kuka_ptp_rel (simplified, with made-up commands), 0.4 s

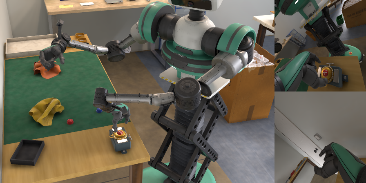R joints 11 44 17 103 -78 49 -144, 532 -306 381, 28 96 -10, 96 -27 6, 24, tips 15 20 124, 15 74 125, 6 44 75, -10 40 66, -21 39 59. L joints 72 -4 -83 54 102 -101 -115, 381 -89 102, -2 -1 -100, 99 10 -2, 37, tips 15 -11 124, 15 -82 125, 6 -44 74, -10 -40 66, -21 -39 60. Torso joints 320. Base. Camera 1186 705 983, -64 -56 -53, -67 74 2

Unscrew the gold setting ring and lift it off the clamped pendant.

R: PTP_REL {A1 0.13, A2 0.10, A3 -0.01, A4 -0.01, A5 0.01, A6 0.02, A7 0.13}
R: GRIP(23.3)
L: PTP_REL {A1 0.24, A2 -2.64, A3 -3.49, A4 -5.20, A5 1.63, A6 2.10, A7 -3.16}
L: GRIP(37.0)
SET_torso({t1 -1.0})
